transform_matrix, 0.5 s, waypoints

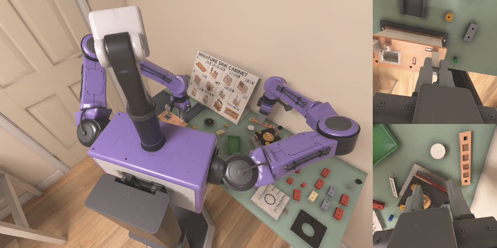R 521 -338 127, 0 -1 -100, 97 -22 0, 43. L 401 62 145, 0 0 -100, -42 -91 0, 13. Base. Camera -181 -202 865, 58 24 -78, 33 -94 -5
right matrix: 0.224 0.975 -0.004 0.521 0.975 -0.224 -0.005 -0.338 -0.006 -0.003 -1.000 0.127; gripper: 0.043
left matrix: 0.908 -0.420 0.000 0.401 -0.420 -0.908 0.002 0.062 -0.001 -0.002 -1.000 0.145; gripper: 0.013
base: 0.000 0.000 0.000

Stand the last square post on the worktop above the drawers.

left matrix: 0.908 -0.420 0.006 0.400 -0.420 -0.908 -0.004 0.063 0.007 0.001 -1.000 0.135; gripper: 0.000
